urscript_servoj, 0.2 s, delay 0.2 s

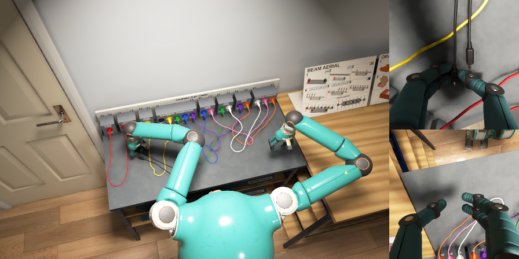R joints 121 104 -82 125 112 -92 -42, 381 -327 144, -1 1 -100, 0 100 1, 27, tips 0 -22 145, 12 22 147, -12 22 147. L joints 129 -4 119 106 -93 -78 -108, 491 363 17, 5 2 -100, -81 58 -3, 11, tips 0 15 145, 12 -13 147, -12 -12 147. Torso joints 410. Base. Camera -244 175 1384, 52 -8 -85, -11 -99 2
servoj([2.1158, 1.8072, -1.4297, 2.1730, 1.9583, -1.6014, -0.7401]) # right
rq_move(201) # right
set_thumb([0.000, -0.022, 0.145]) # right
set_index([0.012, 0.022, 0.147]) # right
set_middle([-0.012, 0.022, 0.147]) # right
servoj([2.2587, -0.0740, 2.0798, 1.8433, -1.6186, -1.3579, -1.8935]) # left
rq_move(233) # left
set_thumb([0.000, 0.015, 0.145]) # left
set_index([0.012, -0.013, 0.147]) # left
set_middle([-0.012, -0.012, 0.147]) # left
set_torso([0.410])
set_base([0.000, 0.000, 0.0000])

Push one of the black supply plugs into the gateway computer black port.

servoj([2.1172, 1.8088, -1.4284, 2.1736, 1.9594, -1.6027, -0.7403]) # right
rq_move(200) # right
set_thumb([0.000, -0.023, 0.145]) # right
set_index([0.012, 0.021, 0.147]) # right
servoj([2.2692, -0.0738, 2.0740, 1.8489, -1.6226, -1.3675, -1.8971]) # left
rq_move(255) # left
set_thumb([0.000, 0.004, 0.141]) # left
set_index([0.012, -0.003, 0.143]) # left
set_middle([-0.012, -0.003, 0.143]) # left
set_base([0.000, 0.000, -0.0004])
